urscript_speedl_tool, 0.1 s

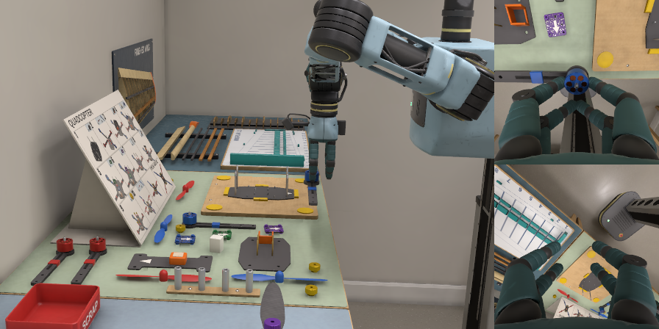R 229 255 1850, 0 100 0, 61 0 -79, 42, tips 19 -29 131, 19 29 131, -19 29 131, -19 -29 131. L 173 384 1383, 0 100 0, 8 0 100, 25, tips 19 21 131, 19 -21 131, -19 -6 127, -19 5 127. Base. Camera 509, 1 26 97, 100 -2 0

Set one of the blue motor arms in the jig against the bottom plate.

speedl(in_tool([0.002, 0.007, -0.003, 0.00, 0.00, 0.00]), a=5) # right
rq_move(159) # right
set_thumb([0.000, 0.000, 0.000]) # right
set_index([0.000, 0.000, 0.000]) # right
set_middle([0.000, 0.000, 0.000]) # right
set_ring([0.000, 0.000, 0.000]) # right
speedl(in_tool([-0.004, -0.007, 0.000, 0.00, 0.00, 0.00]), a=5) # left
rq_move(230) # left
set_thumb([0.000, 0.000, 0.000]) # left
set_index([0.000, 0.000, 0.000]) # left
set_middle([0.000, 0.000, 0.000]) # left
set_ring([0.000, 0.000, 0.000]) # left
set_base([0.063, -0.010, -0.19])
